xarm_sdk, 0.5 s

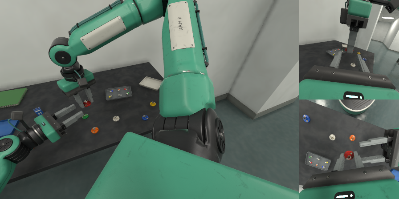R 476 -359 149, -1 0 -100, 29 96 -1, 31. L 491 -312 135, -30 -95 0, -95 30 1, 48. Camera 86 -79 533, 28 -69 -67, -93 -37 0
right.set_servo_cartesian([476.0, -358.7, 149.0, -179.7, -0.4, 162.9])
right.set_gripper_position(237)
left.set_servo_cartesian([490.9, -312.3, 135.4, 68.7, -89.6, 4.0])
left.set_gripper_position(372)

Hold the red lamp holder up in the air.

right.set_servo_cartesian([475.8, -359.4, 148.8, -179.7, -0.4, 162.9])
right.set_gripper_position(199)
left.set_servo_cartesian([478.1, -357.4, 135.7, 79.1, -89.6, -6.2])
